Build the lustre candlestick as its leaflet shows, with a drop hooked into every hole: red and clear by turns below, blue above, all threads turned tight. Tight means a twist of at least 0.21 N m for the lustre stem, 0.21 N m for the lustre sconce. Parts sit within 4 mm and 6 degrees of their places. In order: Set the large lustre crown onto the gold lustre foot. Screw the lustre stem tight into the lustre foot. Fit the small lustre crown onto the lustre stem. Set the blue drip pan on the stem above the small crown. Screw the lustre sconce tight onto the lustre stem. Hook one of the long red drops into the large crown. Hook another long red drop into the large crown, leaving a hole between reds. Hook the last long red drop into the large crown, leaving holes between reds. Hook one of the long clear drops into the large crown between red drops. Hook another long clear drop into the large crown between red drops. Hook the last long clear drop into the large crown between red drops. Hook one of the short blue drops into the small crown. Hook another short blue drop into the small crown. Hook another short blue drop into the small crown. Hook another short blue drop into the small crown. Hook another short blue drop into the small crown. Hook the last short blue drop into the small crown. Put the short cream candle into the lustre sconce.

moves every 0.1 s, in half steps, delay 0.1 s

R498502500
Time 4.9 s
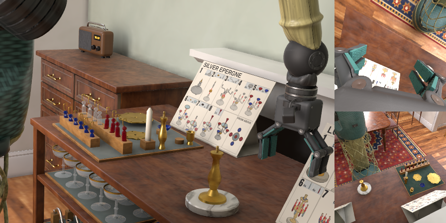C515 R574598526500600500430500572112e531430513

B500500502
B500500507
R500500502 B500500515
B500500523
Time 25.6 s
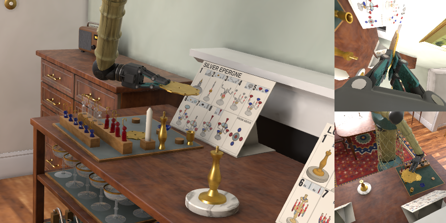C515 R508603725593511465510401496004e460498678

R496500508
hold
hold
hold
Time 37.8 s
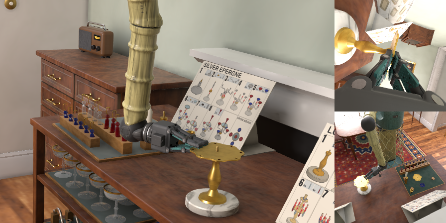C515 R533622619581500441500400500004e483505630

hold
R500502500500500500520
hold
hold
hold
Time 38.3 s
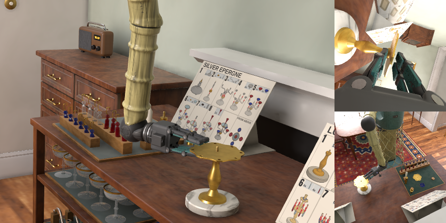C515 R533622619581500441500400500026e483505630

hold
hold
R490500506
R481498513
R469494525500502502500
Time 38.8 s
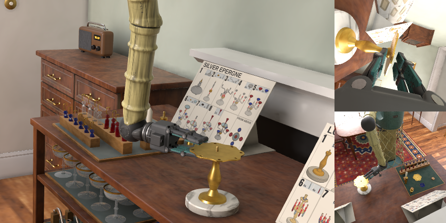C515 R531622620581500442500400499026e483505631

R460490538502504504500
R458484552504508508500
R463480560507512512520
R471480567513516515500
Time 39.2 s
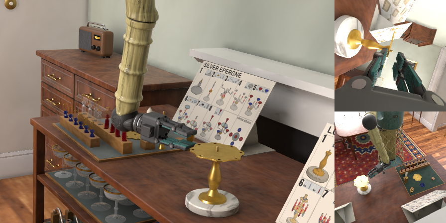C515 R522618630578507437506400496027e481500634

R477484575519520519500
R486490581525522521500
R488494583531522523500
R490496585535522524500
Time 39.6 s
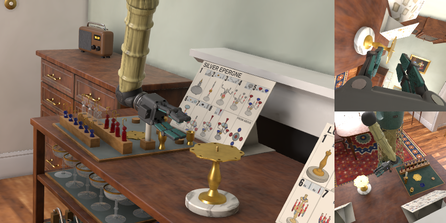C515 R518615647565530430519405476046e481494631

R490496587537520522500
R490496587539520520500
R488498587541520520500
R488498587541520520500
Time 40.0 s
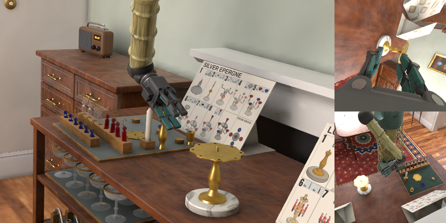C515 R516614666547558434527419447046e482492625

R488498587543520520500
R490496587545520520500
R490496587545520518500
R490496587547520516500
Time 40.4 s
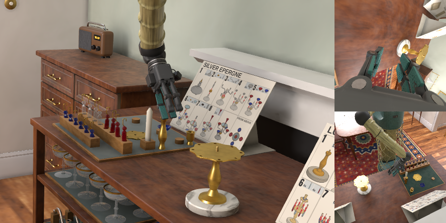C515 R513613685528582451526444421046e483494620

R488496589547520516500
R488496589547524518500
R488500589545526518500
R492504582543526518500
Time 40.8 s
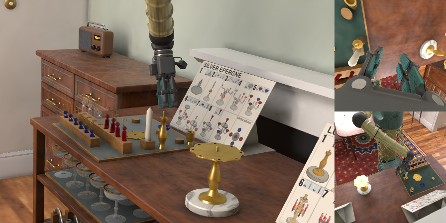C515 R510612705511597478516476404046e485499614

R491512574541528516500
R493522558531522513500
R494530540518512507500
R497526524510506504500
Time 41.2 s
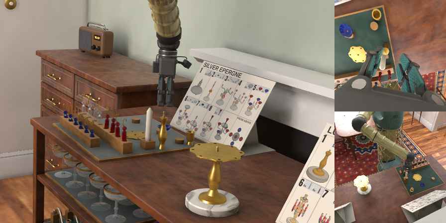C515 R509616717500600498502498400046e486507613

R499518514
R500510506
hold
hold
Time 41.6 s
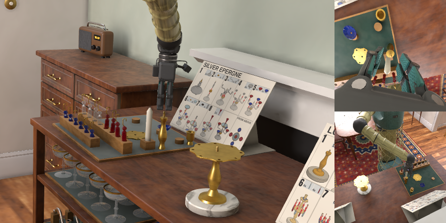C515 R509618719500600500501500400046e486509614

hold
hold
hold
R500504500
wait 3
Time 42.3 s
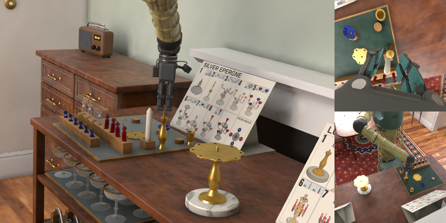C515 R509618719500600500501500400046e486509614

R500526502
R502548502
R502554502
R504544502
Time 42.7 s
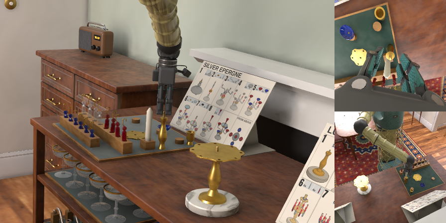C515 R509625719499600500501500400046e486514616

R500538500e500520500
R500528500
R500518500
hold
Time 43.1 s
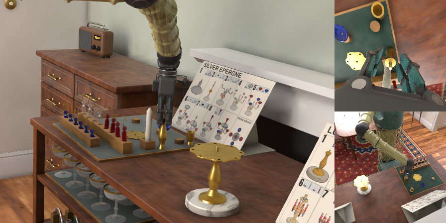C515 R510632719500600500501500400046e486518617

R498502500
R498500500500500500460
R500500500500500500460
R500502500500500500460
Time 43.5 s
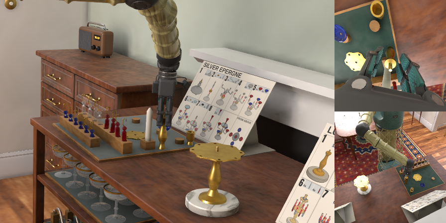C515 R509632719500600500501500400030e486518617

hold
hold
hold
R500494498500498500500
R502482494500496500500
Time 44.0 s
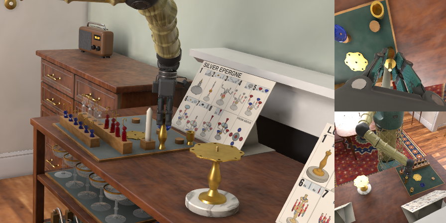C515 R509632719500600500501500400022e486518617

R505464484500492500500
R509452470500486500500
R516444451500474500500
R523446433500466500500
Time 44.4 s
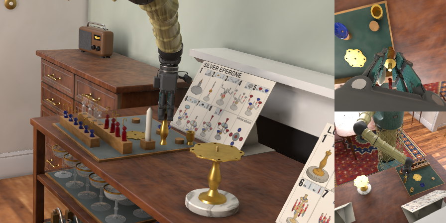C515 R511624714500600500510500401022e486511608

R526452421500460500500
R528460411498454502500
R530464407498452502500
R532466406500452500500
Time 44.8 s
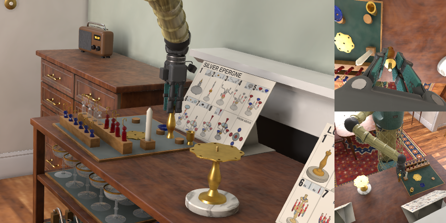C515 R517614696500600500541500409022e486506589

R532464406500450500500
R532464406500450500500e484490411
R530466407498452500500e480492411
R532466406498452500500
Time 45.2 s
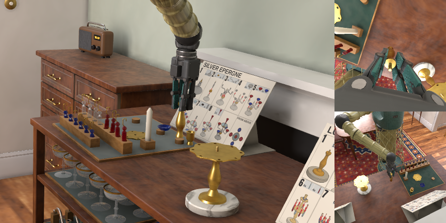C515 R524606675500600500572500430022e482504569

R530466409500452500500
R530464409500452500500
R532464406498452500500
R532466406498452502500
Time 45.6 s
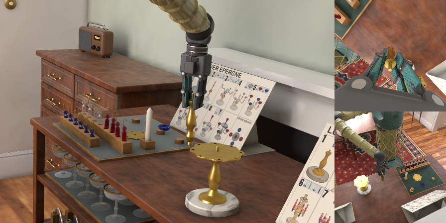C515 R531598655500600501592500461022e476502552

R532466408500452500500
R532466408500452500500
R530468407498454500500
R530470407498458500500e469506443
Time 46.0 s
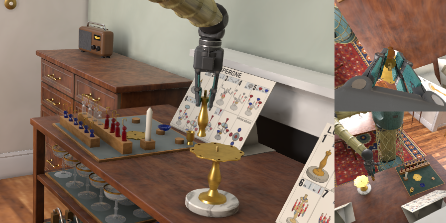C515 R538591634500600500600500497022e469502538

R530480409500464500500
R528488413500472500500
R525494425500482500500
R519498441498488500500
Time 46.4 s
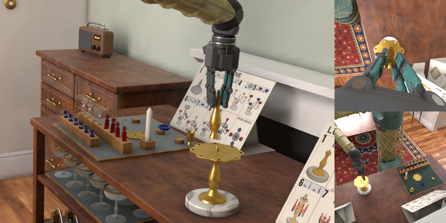C515 R544587614499600501598500521022e463505528

R512502463
R505502482
R502500494500500498500
hold
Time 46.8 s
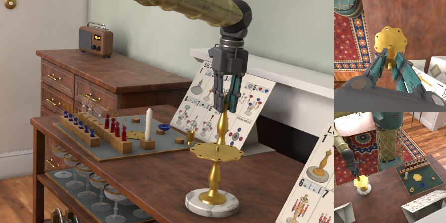C515 R547587606499600500597501525022e461505525

hold
R498500500
hold
hold
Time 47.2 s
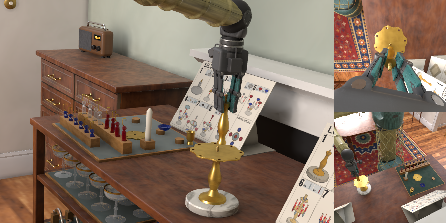C515 R547587606500600500597500525022e461505525

hold
hold
hold
hold
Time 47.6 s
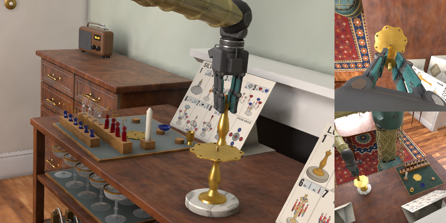C515 R547587606500600500597500525022e461505525

R498498504
hold
hold
hold
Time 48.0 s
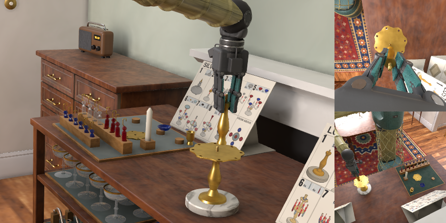C515 R547587606500600500597500525022e461505525

R496500502
R494502506
R494502508
R494502510
R494504510
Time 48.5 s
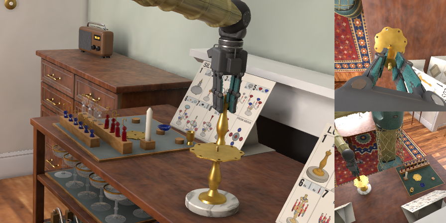C515 R546587607500600500597500525022e461505526

R492504510
R493504512
R495504512
R494504510
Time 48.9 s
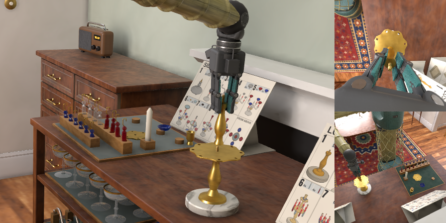C515 R545589609500600500597500525022e462505527

R496506506
R498508504
R498510502
R498510500
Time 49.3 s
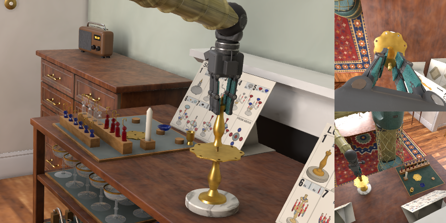C515 R545590610500600500597500525022e463505527

R498500502
R498498500
hold
hold
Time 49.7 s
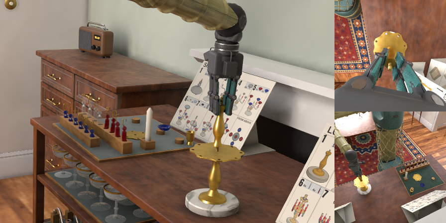C515 R545590610500600500597500525022e462505527

R498498502
hold
hold
R498502500
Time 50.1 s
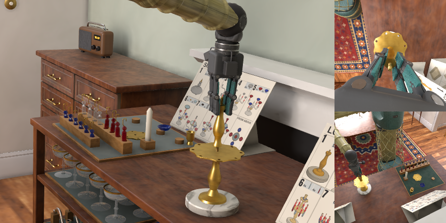C515 R545590610500600500597500525022e462505527

R498504500
R498504500
hold
R498506502
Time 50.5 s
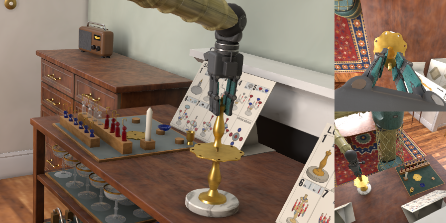C515 R544590610500600500597500525022e462505527

R498506500
hold
R500504500
hold
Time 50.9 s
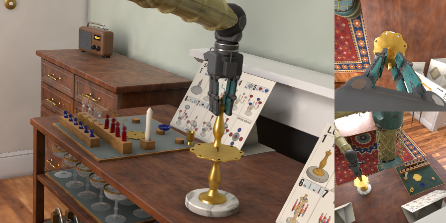C515 R544590610500600500597500525022e462505527

hold
R500506498
R498506498
R496504498
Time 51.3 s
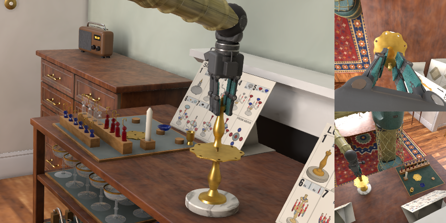C515 R545590610500600501597500525022e462505527

hold
R496506500
hold
R496504504
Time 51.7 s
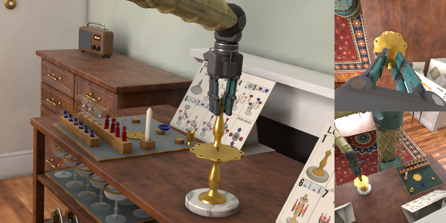C515 R544590610501600500597499525022e462505527

hold
R500506502
R500506502
R502504502
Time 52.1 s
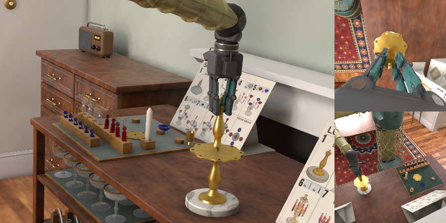C515 R544590611500600500597500525022e463505527

hold
R504504500
R504506500
hold
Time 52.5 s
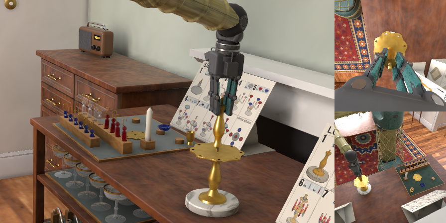C515 R545590610499600500597501525022e463505528

R500504498
R500504496
hold
R498506496
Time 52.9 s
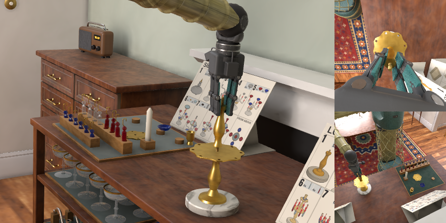C515 R545590610499600501597500525022e463505527

hold
R496504498
R494504498
R494506498
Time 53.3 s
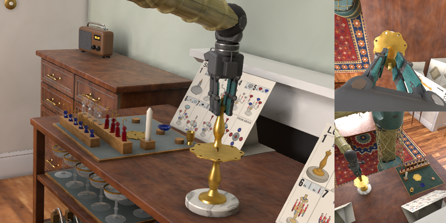C515 R544590610501600501597499525022e462505526

R494506500
R494504502
R494504504
R496504504
